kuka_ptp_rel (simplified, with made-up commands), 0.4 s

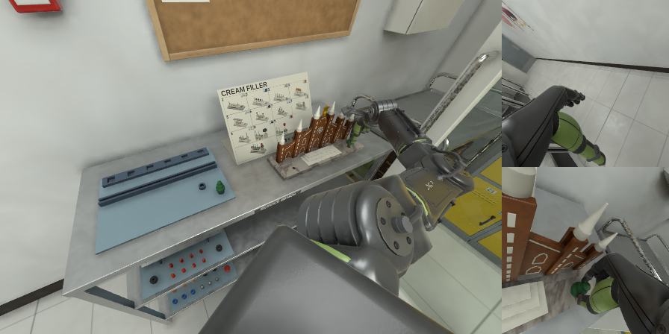R joints 124 121 -110 63 59 -54 18, 122 -851 69, 0 -2 -100, 35 -94 2, 9, tips 15 31 125, 16 65 126, 6 45 63, -10 43 56, -22 42 51. L joints -23 62 70 134 67 -113 37, 268 482 256, 1 1 -100, -85 -53 -1, 96, tips 15 12 123, 21 -106 124, 4 -106 125, -13 -107 122, -28 -104 102. Torso joints 443. Base. Head -52 46. Camera 69 -65 565, 43 -55 -72, -79 -61 0

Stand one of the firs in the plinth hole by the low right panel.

R: PTP_REL {A1 0.86, A2 -0.25, A3 -1.60, A4 -1.71, A5 0.62, A6 1.46, A7 -0.84}
R: GRIP(0.0)
